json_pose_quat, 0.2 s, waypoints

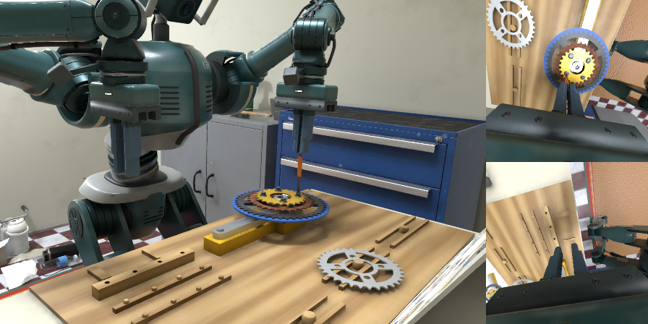R 355 -315 167, 0 0 -100, -100 1 0, 19. L 439 20 168, 0 -4 -100, -100 -1 0, 4. Base. Camera 875 -647 321, -64 73 -23, 75 67 4
{"right": {"position": [0.355, -0.315, 0.167], "rotation": [0.003, -0.705, 0.710, -0.001], "gripper": 0.019}, "left": {"position": [0.439, 0.020, 0.168], "rotation": [0.013, 0.710, -0.704, 0.015], "gripper": 0.004}, "base": [0.000, 0.000, 0.000]}

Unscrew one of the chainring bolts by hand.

{"right": {"position": [0.366, -0.277, 0.159], "rotation": [0.002, -0.702, 0.713, -0.001]}, "left": {"position": [0.438, 0.023, 0.182], "rotation": [0.017, 0.700, -0.714, 0.010], "gripper": 0.000}}
